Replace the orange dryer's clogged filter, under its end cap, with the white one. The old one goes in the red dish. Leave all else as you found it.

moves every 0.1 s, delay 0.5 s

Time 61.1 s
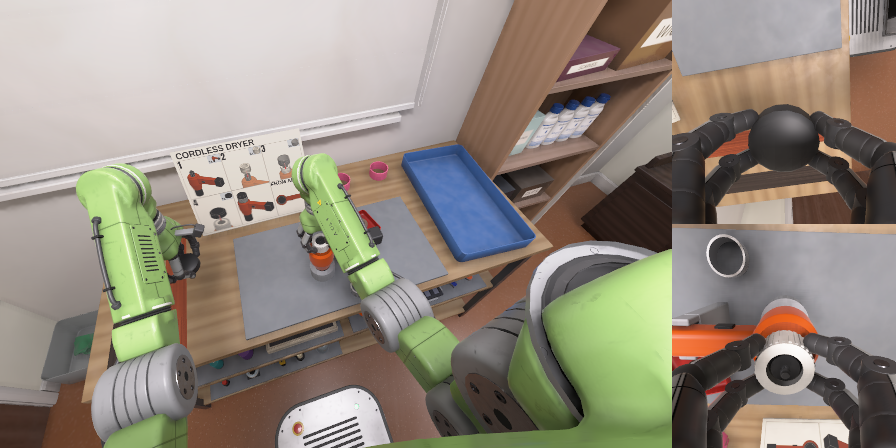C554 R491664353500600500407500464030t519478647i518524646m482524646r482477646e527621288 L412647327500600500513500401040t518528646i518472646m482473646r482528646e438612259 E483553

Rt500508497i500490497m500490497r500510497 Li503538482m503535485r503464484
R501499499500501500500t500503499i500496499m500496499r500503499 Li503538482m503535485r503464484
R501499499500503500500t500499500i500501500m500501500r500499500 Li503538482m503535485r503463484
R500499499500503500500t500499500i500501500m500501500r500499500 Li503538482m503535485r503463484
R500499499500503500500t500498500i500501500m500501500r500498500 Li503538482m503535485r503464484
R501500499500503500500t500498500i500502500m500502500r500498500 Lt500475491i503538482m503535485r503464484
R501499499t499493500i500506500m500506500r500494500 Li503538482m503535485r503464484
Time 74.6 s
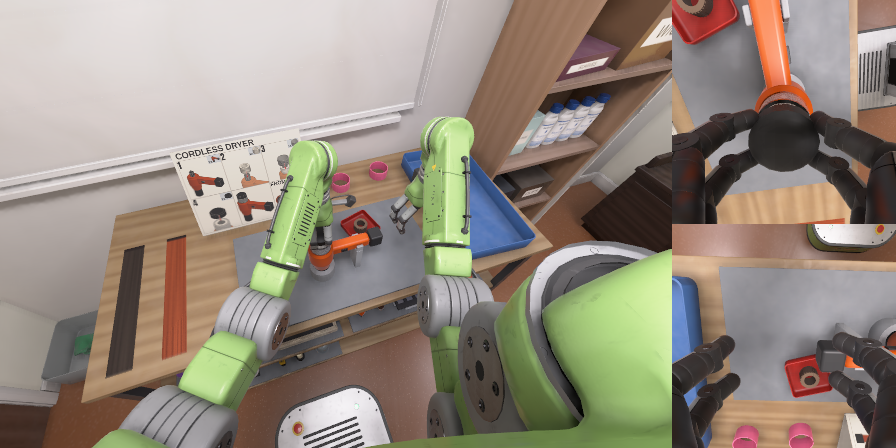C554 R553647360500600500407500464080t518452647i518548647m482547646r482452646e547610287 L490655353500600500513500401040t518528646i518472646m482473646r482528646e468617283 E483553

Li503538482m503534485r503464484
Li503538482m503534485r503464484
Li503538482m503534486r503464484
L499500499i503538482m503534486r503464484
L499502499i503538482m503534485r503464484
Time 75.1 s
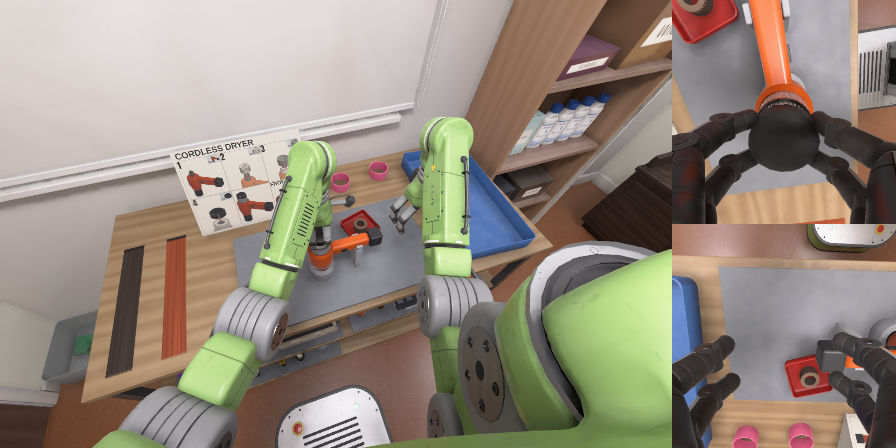C554 R553647360500600500407500464080t518452647i518548647m482547646r482452646e547610287 L490655353500600500513500401040t518528646i518472646m482473646r482528646e467617283 E483553

L499503498i503538482m503534485r503464484
L499504498i503538482m503534485r503464484
L499505498i503538482m503534486r503464484
L499505499i503538482m503534486r503464484
L499504499i503538482m503534485r503464484
L500503499i503538482m503534485r503464484
L500502498i503538482m503534486r503464484
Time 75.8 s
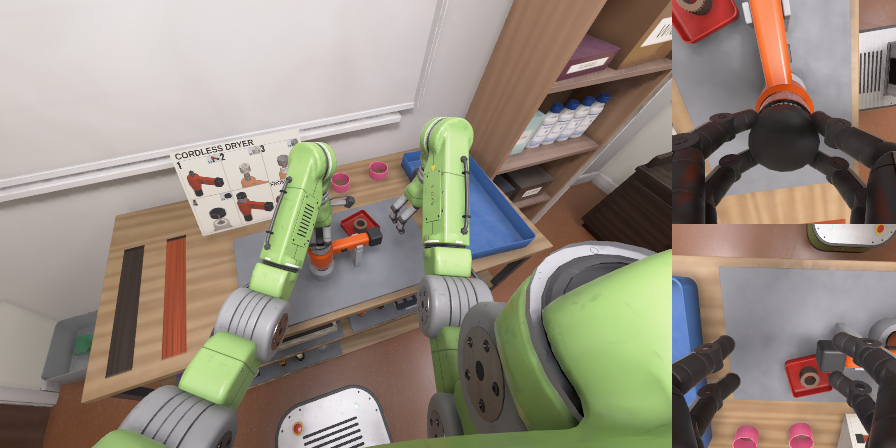C554 R553647360500600500407500464080t518452647i518548647m482547646r482452646e547610287 L490656353500600500513500401040t518528646i518472646m482473646r482528646e467618283 E483553

L500500498i503538482m503534486r503464485
Li503538482m503534486r503464484
Li503538482m503534486r503464484
L500500499500502500500i503538482m503534486r503464484
L500500499500512500500i503538482m503534486r503464484
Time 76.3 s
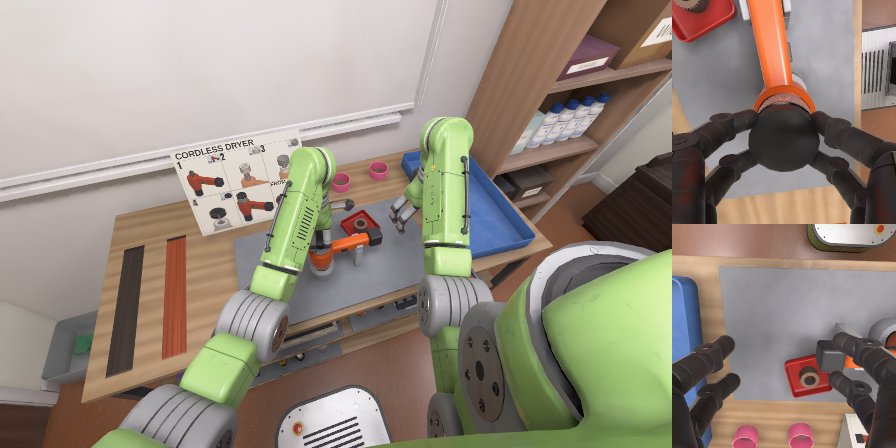C554 R553647360500600500407500464080t518452647i518548647m482547646r482452646e547610287 L490659354500600500513500401040t518528646i518472646m482473646r482528646e467619283 E483553

L500500499500525499500i503538482m503534486r503464485
L500500498500539499500i503538482m503534486r503464485
L500500498501549500500i503538482m503534486r503464485
L500500498501553500500i503538482m503534486r503464484
L500500498500554499500i503538482m503534486r503464485
L500500499500554499500i503538482m503534486r503464485
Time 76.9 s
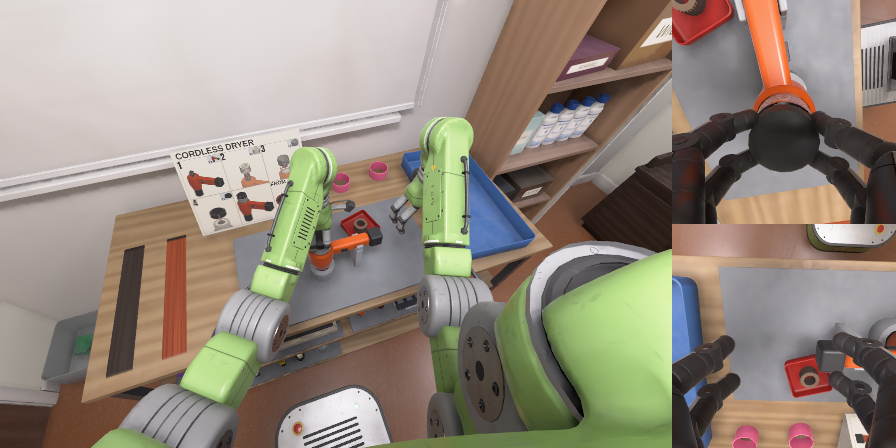C554 R553647360500600500407500464080t518452647i518548647m482547646r482452646e547610287 L490659354499600500506500400040t518528646i518472646m482473646r482528646e468619283 E483553

L499500499500554500500i503538482m503534486r503464485
L499500498501553500500i503538482m503534486r503464485
L500500498501553499500i503538482m503534486r503464484
L500500498500554499500i503538482m503534486r503464484
L499500498500554500500i503538482m503534486r503464485
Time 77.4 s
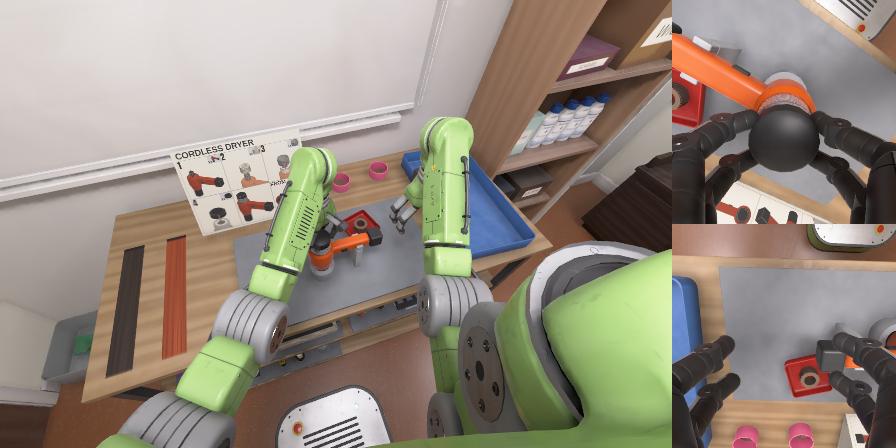C554 R553647360500600500407500464080t518452647i518548647m482547646r482452646e547610287 L490659353500600500426500432040t518528646i518472646m482473646r482528646e467616282 E483553

L499500499500553500500i503538482m503534486r503464485
L499500499500554500500i503538482m503534486r503464485
L499500498500554500500i503538482m503534486r503464484
L499500498500553499500i503538482m503534486r503464484
L499500499501553499500i503538482m503534486r503464485
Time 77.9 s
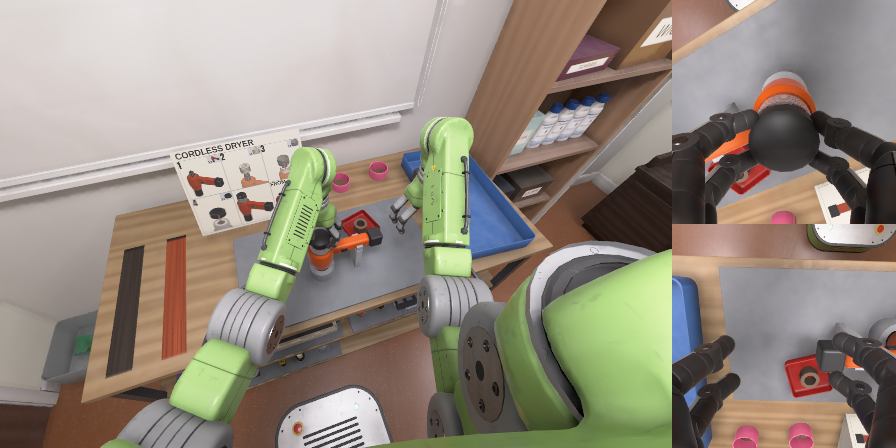C554 R553647360500600500407500464080t518452647i518548647m482547646r482452646e547610287 L490659353500600500404500528040t518528646i518472646m482473646r482528646e467613281 E483553

L499500499501553500500i503538482m503534486r503464485
L499500498500553500500i503538482m503534486r503464484
L499499499500553500500i503538482m503534486r503464484
L499499499501553500500i503538482m503534486r503464484
L499500499501554500500i503538482m503534486r503464484
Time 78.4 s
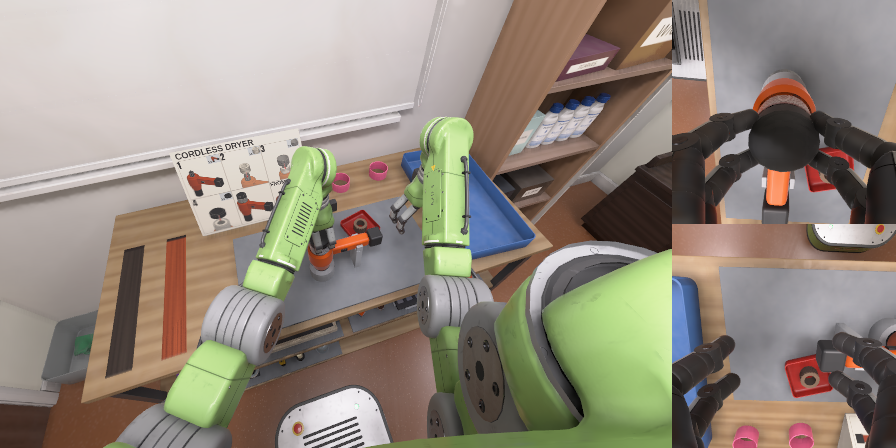C554 R553647360500600500407500464080t518452647i518548647m482547646r482452646e547610287 L490659353500600500464500593040t518528646i518472646m482473646r482528646e466609281 E483553

L499500498501554500500i503538482m503534486r503464484
L499499498501554500500i503538482m503534486r503464484
L499499499500553500500i503538482m503534486r503464484e500497501
L499499499500549500500i503538482m503534486r503464484
L500499499501531499500i503538482m503534486r503464484
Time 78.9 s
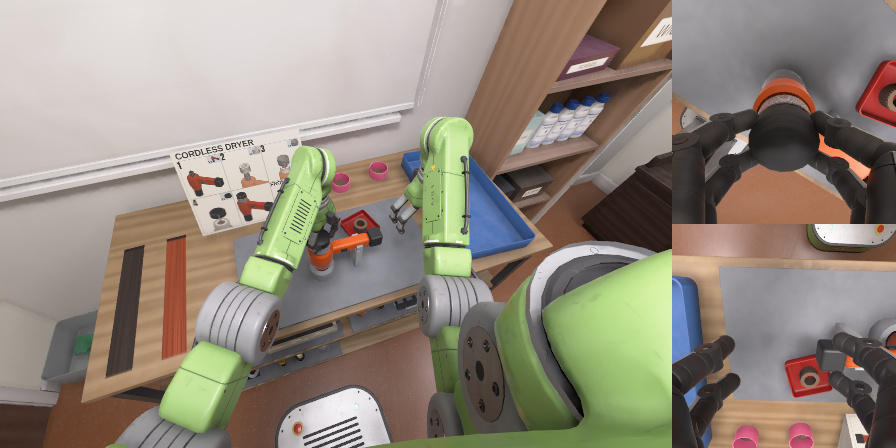C554 R553647360500600500407500464080t518452647i518548647m482547646r482452646e547610287 L490659354500600500559500580040t518528646i518472646m482473646r482528646e466604280 E483553

Li503538482m503534486r503464484
Li503538482m503534486r503464485
L500499499500500500500i503538482m503534486r503464484
Li503538482m503534486r503464484
Li503538482m503534486r503464484
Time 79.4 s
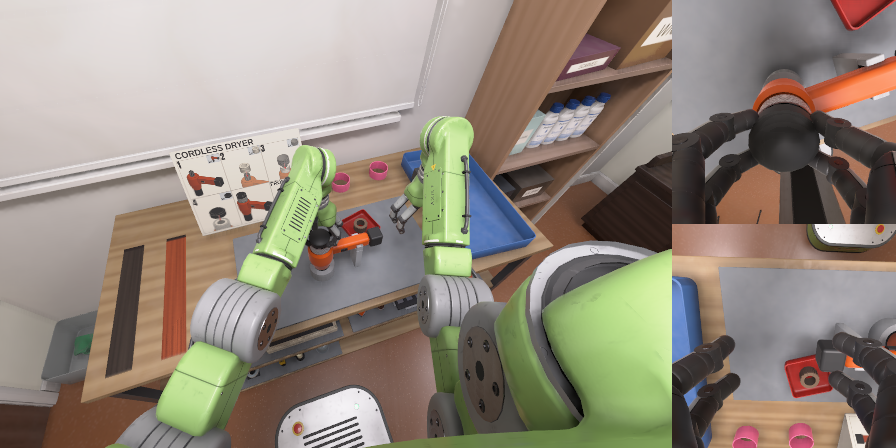C554 R553647360500600500407500464080t518452647i518548647m482547646r482452646e547609287 L490659353499600500599500484040t518528646i518472646m482473646r482528646e466601280 E483553

Lt499481494i502530488m502527491r502472490
L499499499500499499500t500493499i501511498m501510498r501490498
L499499499500498499500t500501500i500499500m500499500r500501500
L500500499501497500500t500501500i500499500
L500500499501496500500t500501500i500499500m500499500r500501500
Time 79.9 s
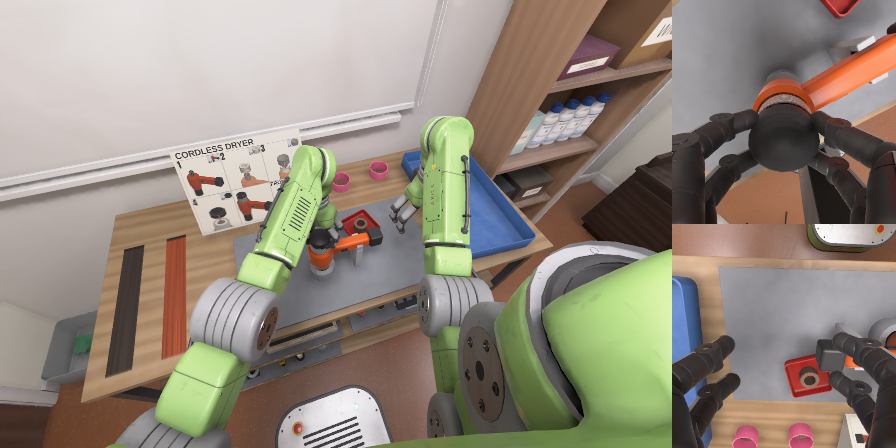C554 R553647360500600500407500464080t518452647i518548647m482547646r482452646e547609287 L490659353500600500597500474040t518528646i518472646m482473646r482528646e466600280 E483553

L499500498500492500500t500502500i500499500m500499500r500501500
L499500498500485500500t500503500i500497500m500498500r500503500
L499500499500470500500r500503500
L499499499500454500500i500498500r500502500
L499499498500447500500m500497500
L500499498500446500500r500501500
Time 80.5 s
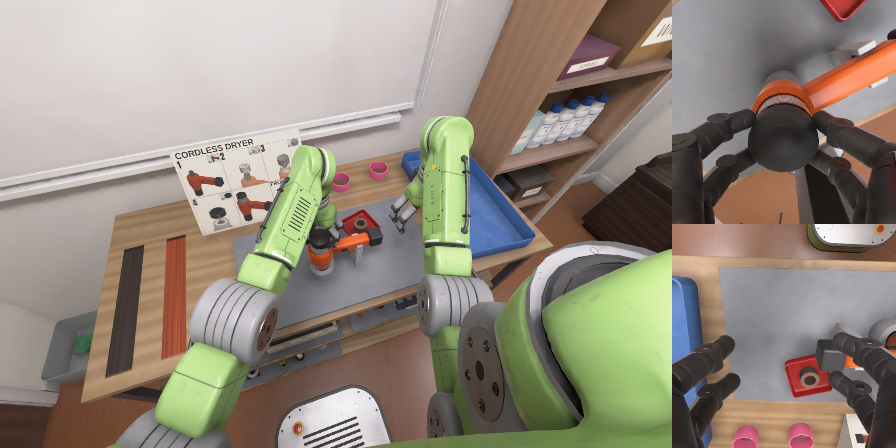C554 R553647360500600500407500464080t518452647i518548647m482547646r482452646e547609287 L490659354500600500598500479045t519530646i518469646m482470646r482530646e466601280 E483553

L500499498500446500500t500501500
L499499499500446500500i500499500
L499499499499446499500r500501500
L499499499500445499500
L499499499500446500500t500501500
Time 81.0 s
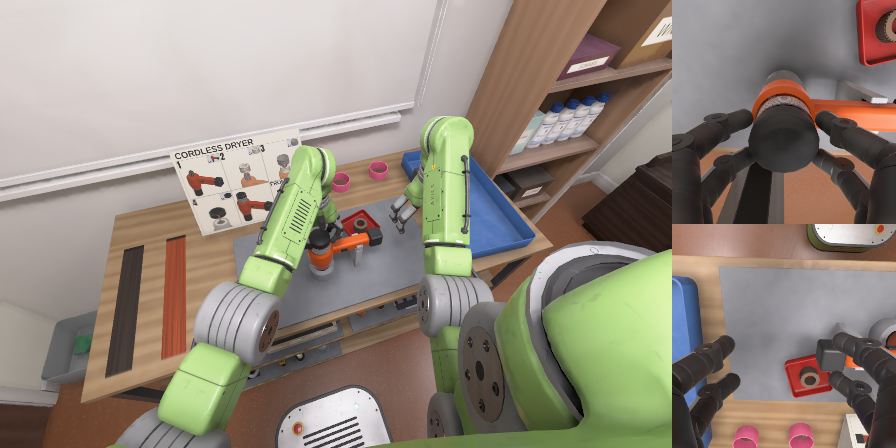C554 R553647360500600500407500464080t518452647i518548647m482547646r482452646e547609287 L490659354500600500594500533050t519533646i518467646m482468646r482533646e466604280 E483553

L500500498499446500500
L500499498499446500500
L499499498500446500500
L499499499500445500500
L499500499499446500500
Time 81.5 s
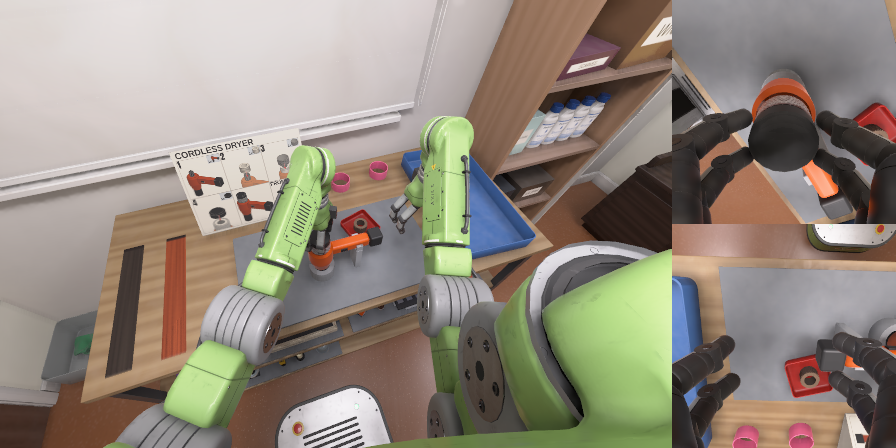C554 R553647360500600500407500464080t518452647i518548647m482547646r482452646e547609287 L490659354500600500521500598051t519534646i518466646m482466646r482534646e466610281 E483553

L499499499499446500500
L499499499500446500500
L499499498500446500500
L499499498500446500500
L499499499500446500500
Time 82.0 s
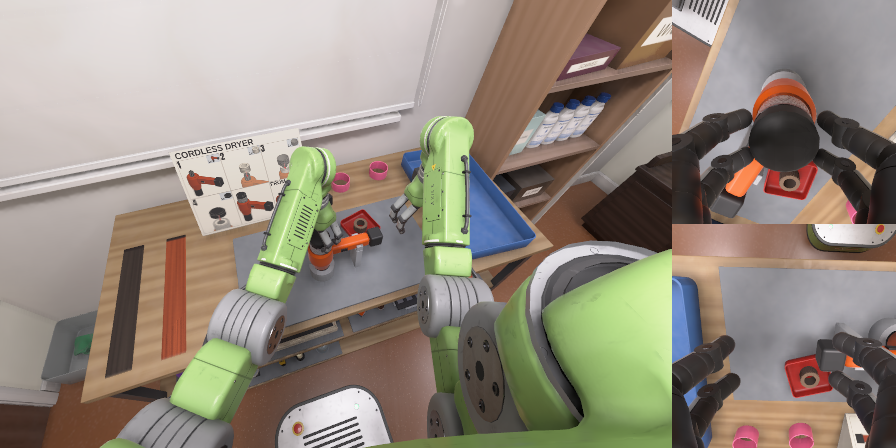C554 R553647360500600500407500464080t518452647i518548647m482547646r482452646e547609287 L490659353500600500420500560052t519534646i518466646m482466646r482534646e467614281 E483553

L500499498499446500500
L500499499500446500500
L499499499500446500500
L499499498500446500500
L499499498500449500500
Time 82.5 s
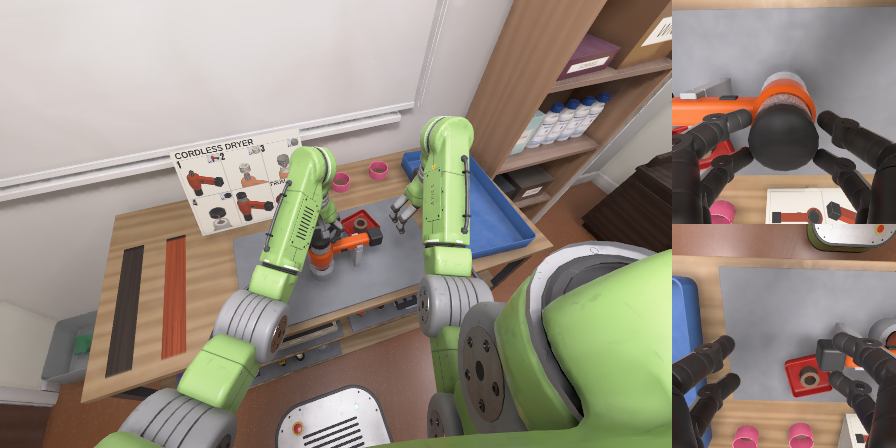C554 R553647360500600500407500464080t518452647i518548647m482547646r482452646e547609287 L490659353500600500407500462052t519534646i518466646m482466646r482534646e467618283 E483553

L499499498500469500500
L499499499500489499500
hold
L499499498
hold
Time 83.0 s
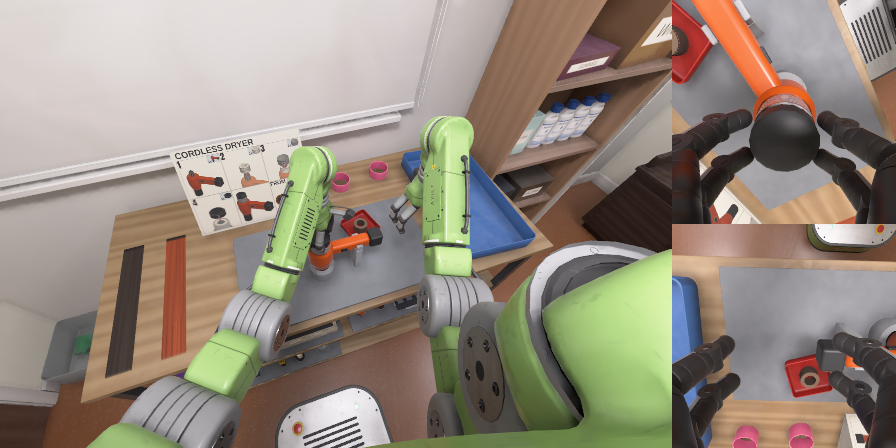C554 R553647360500600500407500464080t518452647i518548647m482547646r482452646e547609287 L490659353500600500485500401052t519534646i518466646m482466646r482534646e468621284 E483553

Lt500498500i500502500m500503500r500498500
L499499499500501500500t500496500i500504500m500505500r500496500
L499499499500503500500
L499499498500506500500t500496500i500504500m500504500r500496500
L499499498501511500500t500496499i500507499m500507498r500493499
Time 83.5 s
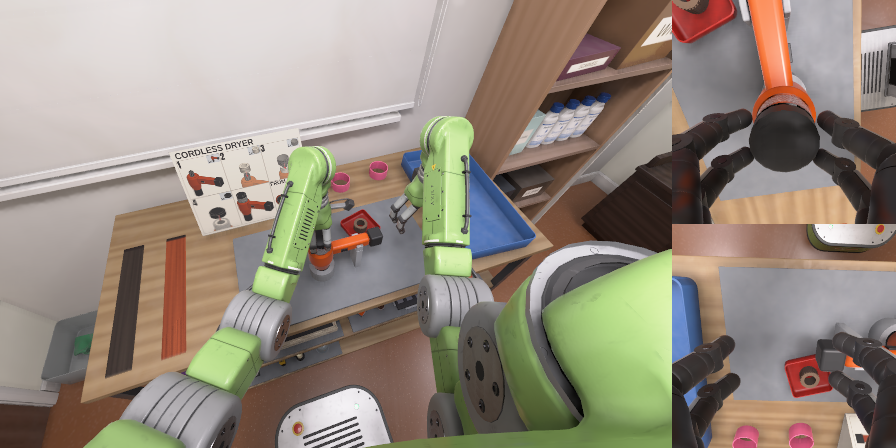C554 R553647360500600500407500464080t518452647i518548647m482547646r482452646e547609287 L490659353500600500513500401052t519534646i518466646m482466646r482534646e467622284 E483553

L500499498501528500500t500485496i500521494m500522493r500478494
L500499498500545500500t500476492i500534487m500535486r500466487
L499499498500554500500t500476491i500534486m500535485r500466486
L499498499501555500500t499479493i500530488m500531488r500470488
L499498499501555500500t499483495i500526491m500527491r500474491
L500498498501555500500t499485496i500523493m500524493r500477493
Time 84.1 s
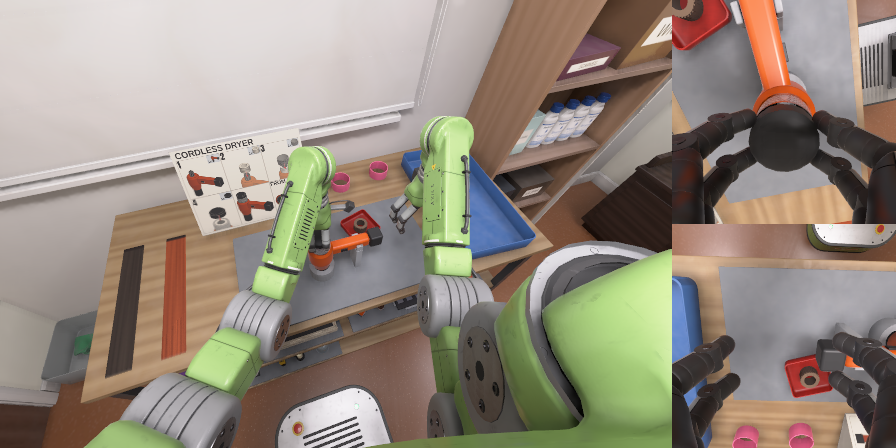C554 R553647360500600500407500464080t518452647i518548647m482547646r482452646e547609287 L490659353500600500503500400044t519530646i518470646m482471646r482530646e467622284 E483553

L499498498501555500500t499487497i500521494m500522494r500480494
L499499498500555500500t499488497i500519495m500520494r500481495
L499499499500555500500i500518495m500519494r500482495
L500499499501554500500t500489497i500516495m500518495r500484495
L499499498501554500500t500490497m500517495
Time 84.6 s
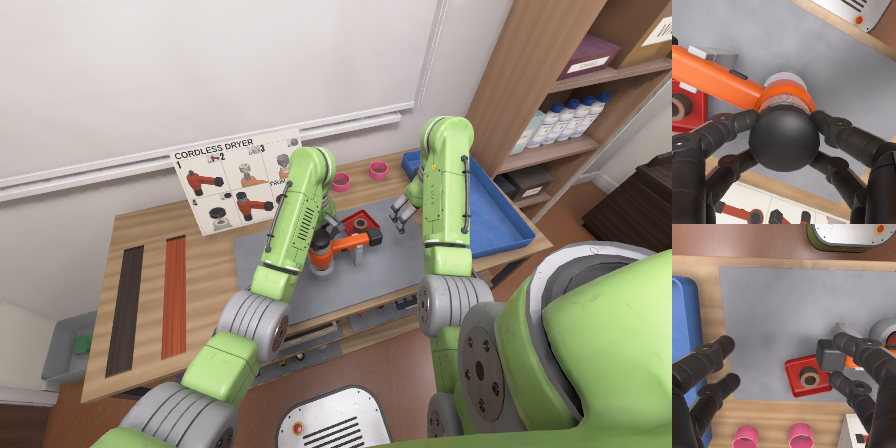C554 R553647360500600500407500464080t518452647i518548647m482547646r482452646e547609287 L490659353500600500420500440039t519528646i518473646m482473646r482527646e467619283 E483553

L499499498500555500500i500515496r500485496
L499499498500555500500m500516495
L499499499501555499500i500514496
L499499499501555499500i500515496
L499499498501555500500
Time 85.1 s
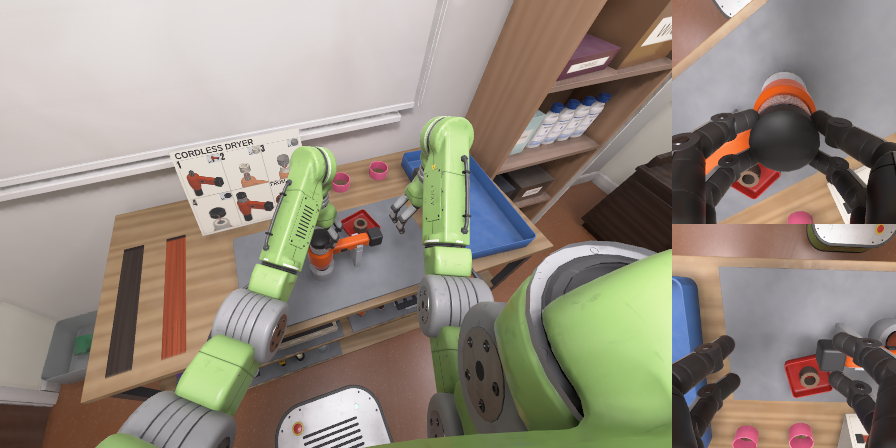C554 R553647360500600500407500464080t518452647i518548647m482547646r482452646e547609287 L490659354500600500408500539040t519528646i518472646m482472646r482528646e467616282 E483553

L499499498501555500500
L499499499501555500500
L499499499500555500500m500517495r500483495
L500499498500555500500
L500499498501555499500
